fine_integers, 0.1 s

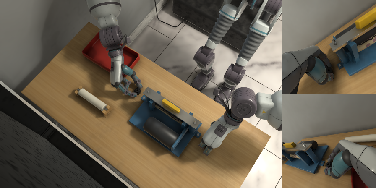R 614 -190 21, -9 75 -65, 100 9 -4, 11, tips 21 37 153, 23 80 155, 9 55 79. L 623 187 21, 0 0 -100, -100 1 0, 21, tips 22 -36 153, 30 -79 155, 6 -77 153. Base. Camera 948 181 1142, -27 -28 -92, -60 80 -7
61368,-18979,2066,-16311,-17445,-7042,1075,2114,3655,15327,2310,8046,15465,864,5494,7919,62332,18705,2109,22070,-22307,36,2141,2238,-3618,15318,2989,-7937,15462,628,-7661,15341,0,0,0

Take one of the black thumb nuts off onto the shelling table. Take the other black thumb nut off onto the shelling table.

61367,-18980,2966,-16310,-17445,-7044,0,2214,4055,15227,2410,7646,15365,864,5494,8119,62318,18706,2132,22071,-22308,39,606,2419,-4840,15000,2930,-6805,15145,556,-7525,15256,3,3,1
